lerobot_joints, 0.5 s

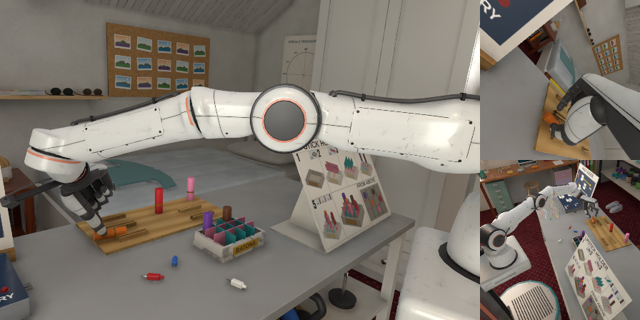R joints -22 79 30 -76 80 40, 865 125 54, -10 -43 -90, 88 -46 12, 19, tips 21 38 176, 22 95 178, 9 62 105, -14 57 93, -31 55 85. Torso joints 539. Base. Camera 182 628 432, 49 -84 -24, -86 -51 7
{"j1.pos": -21.7, "j2.pos": 79.0, "j3.pos": 29.8, "j4.pos": -76.1, "j5.pos": 79.6, "j6.pos": 40.0, "grip.pos": 14, "thumb_x.pos": 21.0, "thumb_y.pos": 38.1, "thumb_z.pos": 176.3, "index_x.pos": 21.8, "index_y.pos": 95.1, "index_z.pos": 178.2, "middle_x.pos": 9.2, "middle_y.pos": 61.8, "middle_z.pos": 105.2, "ring_x.pos": -14.0, "ring_y.pos": 57.3, "ring_z.pos": 93.5, "little_x.pos": -30.6, "little_y.pos": 55.3, "little_z.pos": 84.7, "t1.pos": 539.2, "forward.pos": 0.0, "left.pos": 0.0, "turn_left.pos": 0.0}

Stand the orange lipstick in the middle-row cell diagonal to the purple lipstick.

{"j1.pos": -21.6, "j2.pos": 81.6, "j3.pos": 28.5, "j4.pos": -76.1, "j5.pos": 78.3, "j6.pos": 41.2, "grip.pos": 14, "thumb_x.pos": 21.1, "thumb_y.pos": 37.9, "thumb_z.pos": 176.3, "index_x.pos": 21.2, "index_y.pos": 94.7, "index_z.pos": 178.2, "middle_x.pos": 8.8, "middle_y.pos": 62.4, "middle_z.pos": 105.1, "ring_x.pos": -14.2, "ring_y.pos": 57.9, "ring_z.pos": 92.9, "little_x.pos": -29.9, "little_y.pos": 55.4, "little_z.pos": 84.4, "t1.pos": 539.3, "forward.pos": -0.2, "left.pos": 0.2, "turn_left.pos": 0.0}
